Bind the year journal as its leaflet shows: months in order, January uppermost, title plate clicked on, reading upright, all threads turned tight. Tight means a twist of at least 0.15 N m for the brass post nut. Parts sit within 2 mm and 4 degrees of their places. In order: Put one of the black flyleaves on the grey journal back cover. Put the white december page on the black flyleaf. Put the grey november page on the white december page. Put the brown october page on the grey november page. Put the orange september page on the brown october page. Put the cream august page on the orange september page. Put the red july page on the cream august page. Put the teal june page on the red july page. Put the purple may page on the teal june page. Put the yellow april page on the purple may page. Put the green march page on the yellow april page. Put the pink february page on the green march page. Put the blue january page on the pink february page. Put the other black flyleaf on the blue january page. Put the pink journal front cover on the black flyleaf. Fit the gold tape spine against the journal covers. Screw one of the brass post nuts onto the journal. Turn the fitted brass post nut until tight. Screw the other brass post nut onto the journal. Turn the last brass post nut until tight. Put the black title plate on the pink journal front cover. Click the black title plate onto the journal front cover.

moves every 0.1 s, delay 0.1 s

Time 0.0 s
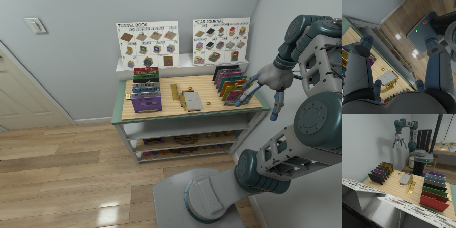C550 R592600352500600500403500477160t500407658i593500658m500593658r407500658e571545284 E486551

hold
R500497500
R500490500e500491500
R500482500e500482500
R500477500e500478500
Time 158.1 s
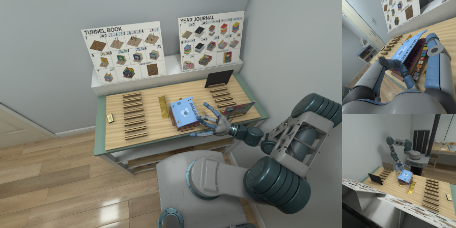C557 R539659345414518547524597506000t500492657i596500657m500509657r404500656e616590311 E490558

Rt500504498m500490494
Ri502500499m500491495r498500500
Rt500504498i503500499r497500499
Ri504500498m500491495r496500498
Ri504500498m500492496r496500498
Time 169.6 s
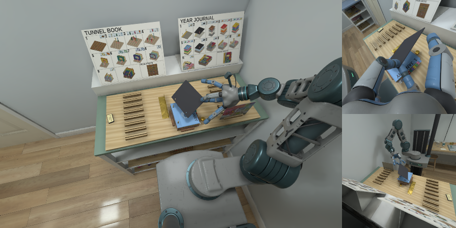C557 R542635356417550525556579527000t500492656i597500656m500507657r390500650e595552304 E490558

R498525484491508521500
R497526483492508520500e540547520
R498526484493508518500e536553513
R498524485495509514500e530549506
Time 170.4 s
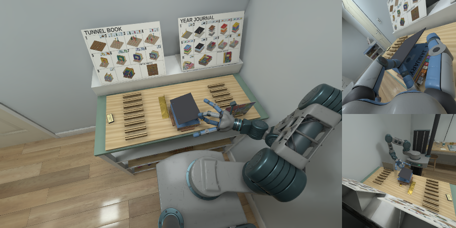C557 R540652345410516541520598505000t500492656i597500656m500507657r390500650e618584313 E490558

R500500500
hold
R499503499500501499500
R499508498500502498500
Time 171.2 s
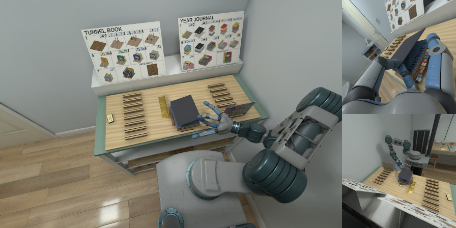C557 R540656345411518542522598505000t500492656i597500656m500507657r390500650e619587314 E490558

R500505500
R500505500
hold
hold
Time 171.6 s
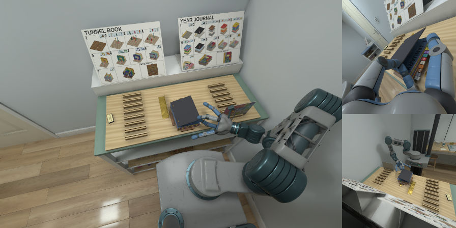C557 R540658345411518542522597505000t500492656i597500656m500507657r390500650e620589314 E490558

R500501500501500501500
R500502500t500520487i499500501m500467474r501500500
R501502500501501499500t500515491m500474481r501500501
R500501500501501497500t500510494m500480487
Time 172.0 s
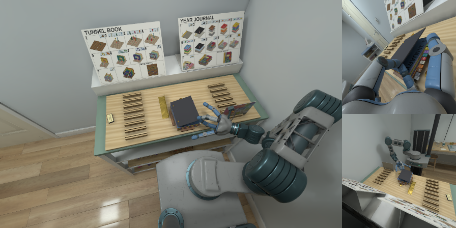C557 R540659345411517543521598505000t500492656i597500656m500507657r391500650e620590314 E490558

R500501500501500497500t500508496m500484490r504500502
Rt500506497m500487492r501500501
Rt500506497m500489493
Rt500505498i501500499m500490495r502500501
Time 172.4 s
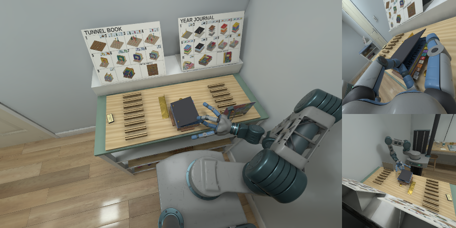C557 R540659345412519543524597506000t500491657i596500657m500508657r393500652e620589314 E490558

Rt500503498m500493496r501500501
R500499500499500499500t500501500i501500500m500497499
R500499500498500496500t500499500i500500501m500501500r499500499
R499498500496500491500t500497500i499500501m500503500e485471496
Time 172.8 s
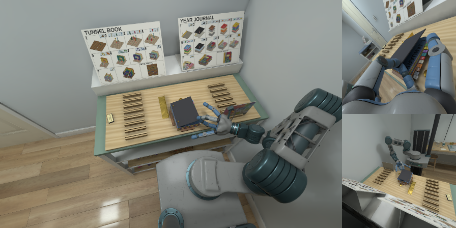C557 R540659345412522543527596505000t500490658i598500656m500509658r394500652e619587314 E490558

R500498500494500487500t500495499m500505499e476460490
R502498498494500486500t500492499i511500494m500508499r494500496
R505498496494500487500t500495500i515500492r488500491e475461480
R508498495495500489500i521500487r488500491e478468478
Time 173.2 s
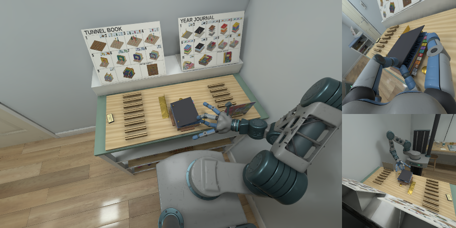C557 R541659344418542540544590497014t500483657i604500653m500516657r389500649e608570308 E490558

R509498494495500491500i515500489m500501501r493500494e483473479
R509498495495499491500r494500495e483477482
R508497496497498491500i506500495r494500495e483479482
R510492502502492487500i506500495e478478480
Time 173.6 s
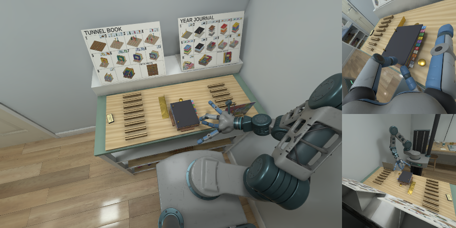C557 R545659342425555536556582492016t500483657i619500643m500517658r379500641e601560300 E490558

R513488508505485484500e474477476
R514485512507481482500
R514484511508480482500i502500498r499500499
R513485510508480482500
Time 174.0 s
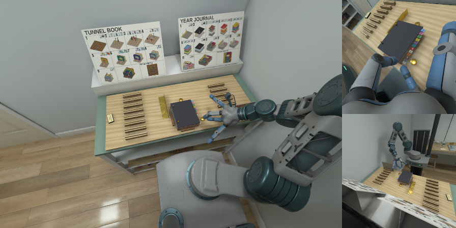C557 R551653345433570524574565515015t500483657i623500639m500517658r377500639e591551292 E490558

R513487509507480482500
R513488508507480482500
R513488507507480482500
R513489505507479482500
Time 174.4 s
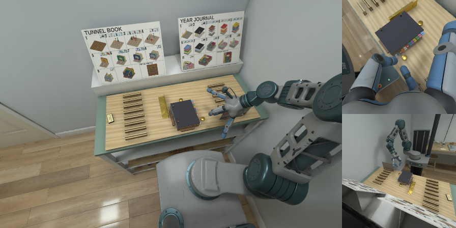C557 R558648348448584515580541544015t500483657i624500638m500517658r376500638e584547288 E490558

R513491503507479482500
R514493501506479483500
R515494500506479483500
R519494501506478484500
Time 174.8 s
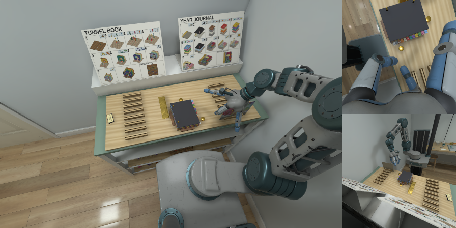C557 R564645348467594510569516571015t500483657i624500638m500517658r376500638e580545283 E490558

R524493503505476486500
R532491507503475487500
R538490511502475489500
R543488515501474491500
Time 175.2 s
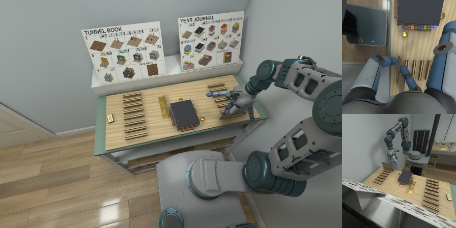C557 R578641351482598507540501592015t500483657i624500638m500517658r376500638e580545283 E490558

R548487517501473492500
R552487519500473493500
R554488521499473494500e517511526
R553492521499475495500e519514528
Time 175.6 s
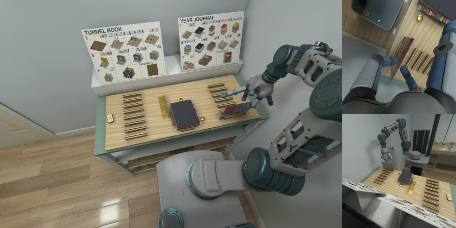C557 R600635358490599501501499600015t500483657i624500638m500517658r376500638e585548292 E490558

R547500517499478495500
R529516511500486496500
R511529505500494498500
R502530501
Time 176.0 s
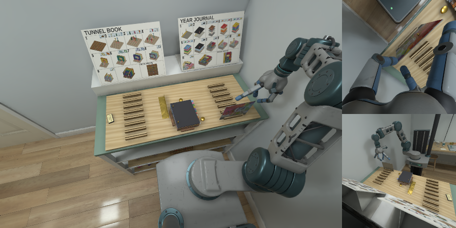C557 R613640363494600499479500598015t500483657i624500638m500517658r376500638e590552301 E490558

R500524500
R500513500
hold
hold
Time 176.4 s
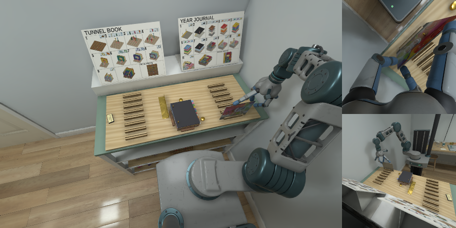C557 R613646363494600499479500598015t500483657i624500638m500517658r376500638e591553303 E490558

Rt500504501m500494500
hold
Rt500505500
Rt500506499m500494499
Rt500506500m500494500
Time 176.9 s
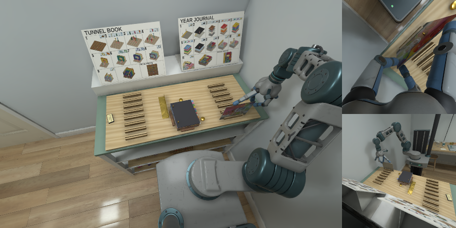C557 R613646363494600499479500598006t500487658i624500638m500512658r376500638e591553303 E490558

Rt500505500m500494500
R499499500t500501500m500498499
R494495498500500498500t500500499i499500501r501500501
R489489497501500497500
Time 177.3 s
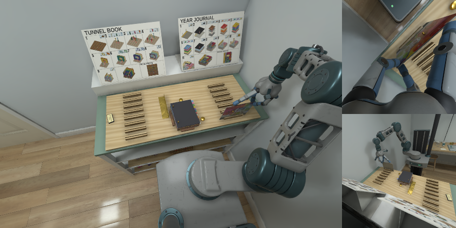C557 R613646363495600499479500598000t500490658i624500638m500509659r376500638e590553302 E490558

R483482496501500497500i498500501r502500501
R479479495501500496500t500501499i499500501r501500501
R474478494500500495500i499500501r501500501
R469477493500500495500i498500502r502500502
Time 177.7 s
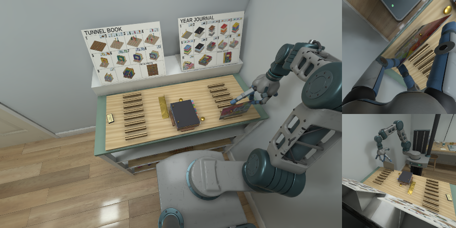C557 R605638361501600501479499598001t500490658i622500640m500509658r378500640e583548295 E490558

R467479492501500496500
R467483492501500496500i499500500m500499499r501500500
R467486492500500495500i501500499r499500499
R469489494500500496500i500500499r500500499
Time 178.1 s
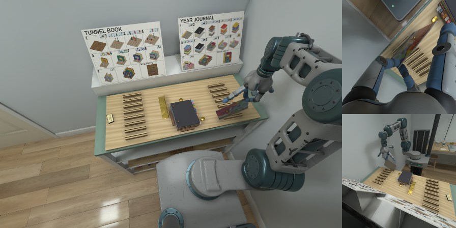C557 R591630358508600503479499598001t500490657i620500641m500510658r380500641e577545288 E490558

R475493495500500497500i499500501r501500501
R482496496500500498500
R490498498
hold
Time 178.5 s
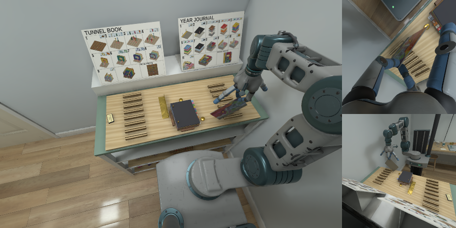C557 R582627356512599503479500598001t500490657i620500641m500510657r380500641e575544285 E490558

hold
R500500500
R499499500t500503498m500495497
R493491498t500511493i498500502m500482489r502500502
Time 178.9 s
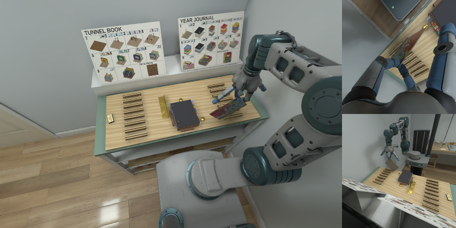C557 R582627356512599503479500598001t500490657i620500642m500510657r380500642e575544285 E490558

R486482497500500501500t500520487i494500504m500469478r506500505
R478475496499501504500t500526481i493500505m500462468r507500505
R473474495498504507500i493500505r507500505
R475481496498512508500t500525482i493500505r507500505
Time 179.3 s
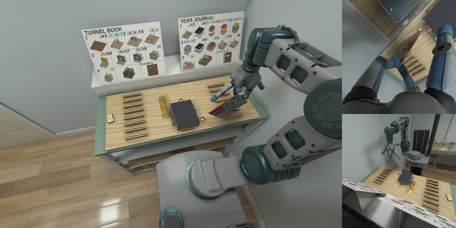C557 R574619355508600502481500598000t500492656i614500646m500507656r386500646e575543283 E490558

R479488498498520508500i493500505r507500505
R483492499498523508500i493500505r507500505
R484494499498524507500i493500504
R485496499497525507500
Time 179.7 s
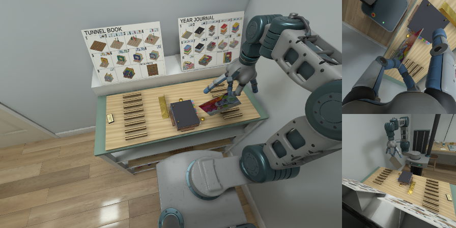C557 R565613354498600499509501600000t500492655i607500651m500507656r393500652e575543283 E490558

R486497500497525507500r499500499
R486499500497524508500i496500502
R486502498497523510500i496500502
R486506497496522512500i496500502r502500501
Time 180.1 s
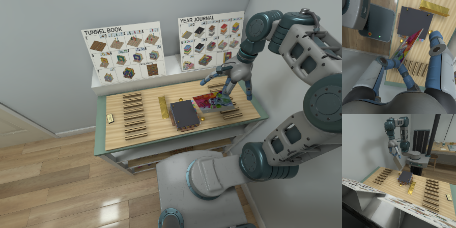C557 R558612354488599498543507590000t500492655i602500654m500507656r394500652e576543286 E490558

R487509497495521514500i497500501r504500502
R488513497494520517500e509503508
R488516496494518519500i498500501r504500502e511504506
R489519495495516520500r504500502
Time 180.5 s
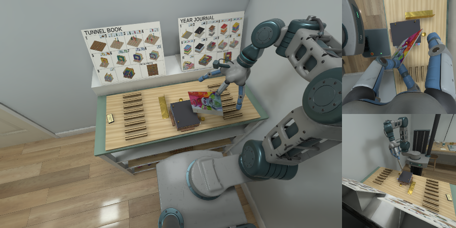C557 R552616353467594498565524573000t500492655i598500655m500507656r397500653e579544289 E490558

R490522496495514521500
R491524495495513522500r504500502
R493525494495512523500
R493526494495511524500
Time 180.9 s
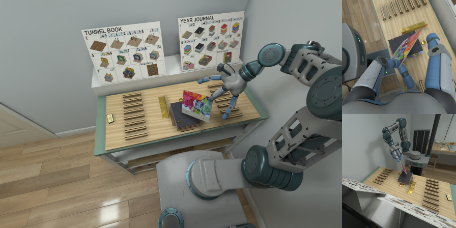C557 R547625351441580501567548556000t500492655i597500656m500507656r401500655e584547292 E490558

R493526495496511524500
R493527495495512523500
R494526494495512522500
R495526494494513521500
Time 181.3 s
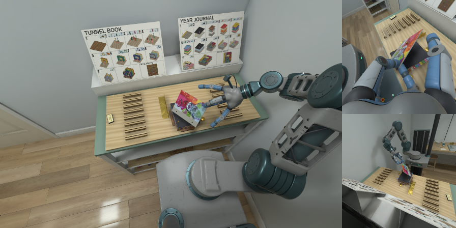C557 R543636349418557508554573542000t500492655i597500656m500507656r402500656e595555302 E490558

R495525493493514520500e530536519
R495524493493515520500e530540514
R496522493492515518500
R497519495491514516500
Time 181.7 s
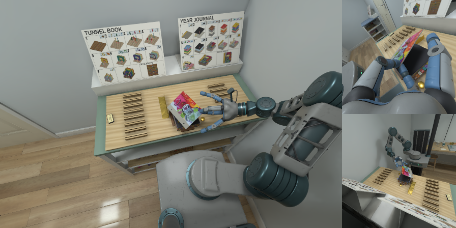C557 R541646346408532522537590525000t500492655i597500656m500507656r402500656e607571309 E490558

R498516495491513513500
R499512495492512510500
R500509496493510507500
R500505498496505504500
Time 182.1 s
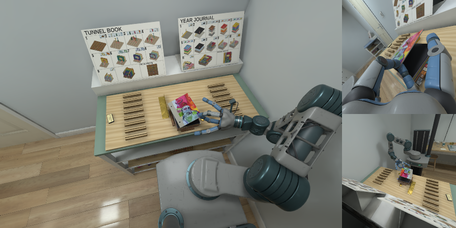C557 R540652345409518536523597508000t500492655i597500656m500507656r402500656e614582310 E490558

hold
R500500500500500500500
hold
R500500500500501500500
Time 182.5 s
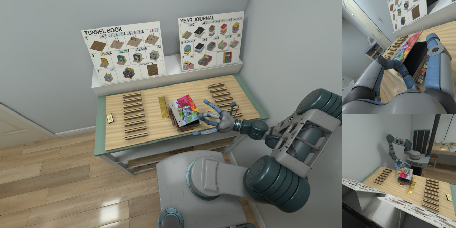C557 R540653345409517539521598505000t500492655i597500656m500507656r402500656e615583310 E490558

R499502500501503500500
R498505500501505500500
R498506500502506501500
R499506500502506501500
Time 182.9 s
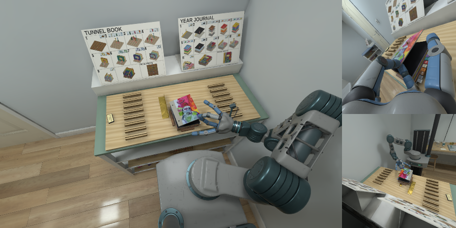C557 R540654345412516545520598505000t500492655i597500656m500507656r402500656e616586309 E490558

R499506500501504501500
R499506500
R500505500
R501505500
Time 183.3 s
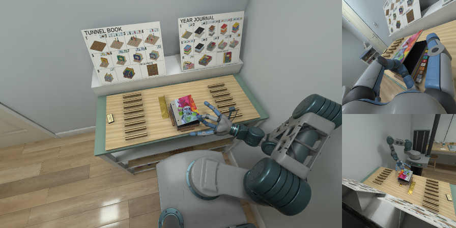C557 R539657345413515548520598505000t500492655i597500656m500507656r402500656e617590310 E490558

R500505499
R499505500
hold
R500501500
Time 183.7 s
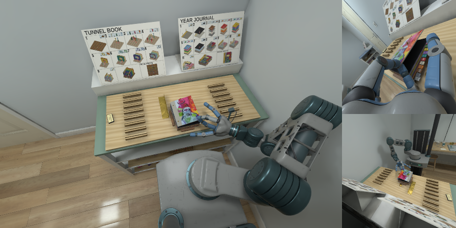C557 R539659345413515548520598505000t500492655i597500656m500507656r402500656e617592310 E490558

hold
hold
R500499500
R500498499499500501500
R501498499499500502500
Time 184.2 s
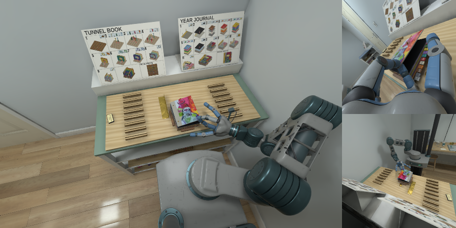C557 R539658345413515548519598505000t500492655i597500656m500507656r402500656e617592310 E490558

R501498499500500502500
R500498499500500502500
R500497499500500502500
R501497499499500502500
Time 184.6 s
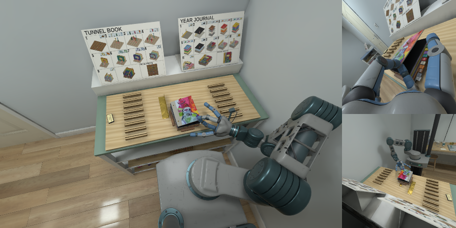C557 R540657344413513548517598504000t500492656i597500656m500507656r402500656e618593310 E490558

hold
R501500499500500501500
R501502499
R502503500
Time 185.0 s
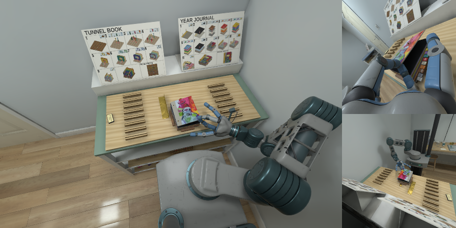C557 R539657344413512548515599504000t500492656i597500656m500507656r402500656e618594310 E490558

R502503500
R501502499
hold
hold
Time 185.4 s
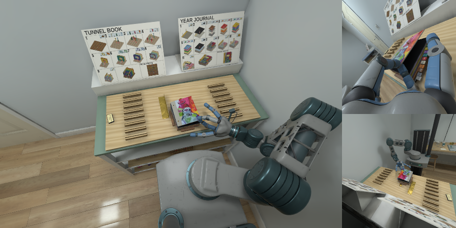C557 R540658344413512548515599504000t500492656i597500656m500507656r402500656e618595310 E490558

R501499500
R501498500501500499500
R501498500501499498500
R500498500501499498500
R501498501502499498500
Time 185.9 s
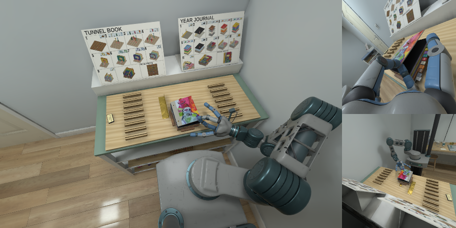C557 R540658344413513547517598505000t500492656i597500656m500507656r402500656e618593310 E490558

R501498501
R500500500
R500502499
R500503500
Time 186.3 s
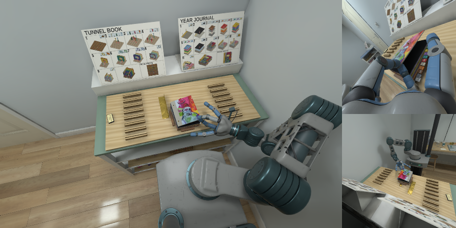C557 R540657345413513547518598506000t500492656i597500656m500507656r402500656e618592310 E490558

R500503500e498503498
R500502500
hold
R500500500
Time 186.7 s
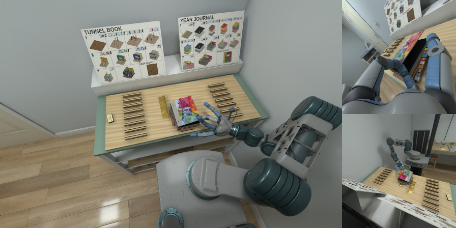C557 R540658345413513547518598506000t500492656i597500656m500507656r402500656e617592310 E490558

hold
hold
R500499500500500501500
R500498500
R500497499500500502500
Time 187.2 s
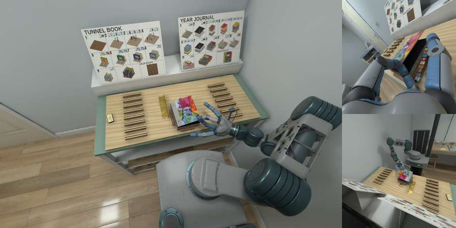C557 R540658345413513547518598506000t500492656i597500656m500507656r402500656e617593310 E490558

R500497499499500503500
R501498499
R501498499500500502500
R501500499
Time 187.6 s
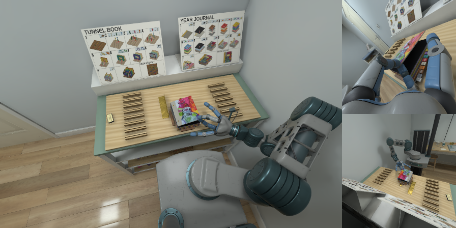C557 R540657344412511547515599505000t500492656i597500656m500507656r402500656e618594310 E490558

R501502499
R501503499
R501503499
hold
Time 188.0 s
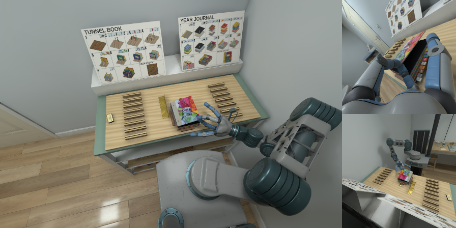C557 R540658344412510547514599505000t500492656i597500656m500507656r402500656e618595310 E490558

hold
hold
R501502500502499500500t500520487m500468475r502500500
R502502501503498499500t500514492i499500500m500475483r502500501
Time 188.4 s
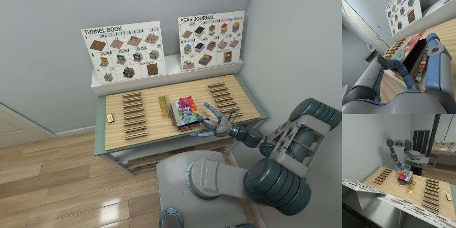C557 R540658344412509546514599507000t500492656i597500656m500507656r402500656e618596310 E490558

R501501501503499497500t500510495m500482489
R500499501502500496500t500508496m500485491
Rt500507497m500488493
R500499500500500499500t500506497i501500500m500490494r500500499
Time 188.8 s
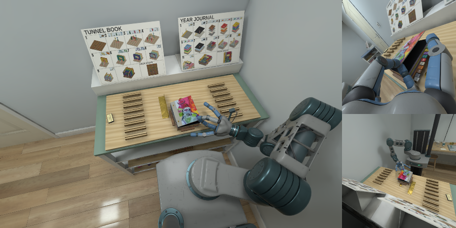C557 R540658345412512546518598510000t500491657i596500656m500507656r404500657e618594310 E490558

Rt500505498m500492496r499500499
Rt500504498
Rt500503498m500494497
R500500500499500498500t500501500m500498499r500500501
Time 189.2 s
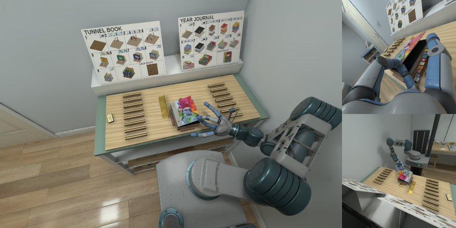C557 R540658345412512546518598510000t500490657i597500656m500508657r403500656e618594310 E490558

R500500500498500496500t500499500m500501500
R500498500496500491500t500497500m500503500
R500498500494500487500t500495499m500505499r501500500
R502497498493500486500t500493500i513500493m500508500r489500494e479455487
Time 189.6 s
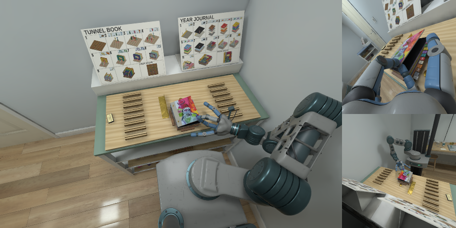C557 R540658345414525545530595504005t500487657i597500656m500511657r403500657e614583309 E490558

R505498496493500487500t500495500i518500489m500506500r482500489e477459480
R508498494494500489500i519500488e482466480
R509498493495500491500i514500490r486500490e486473480
R509498494496499492500i511500491r488500490e487477481
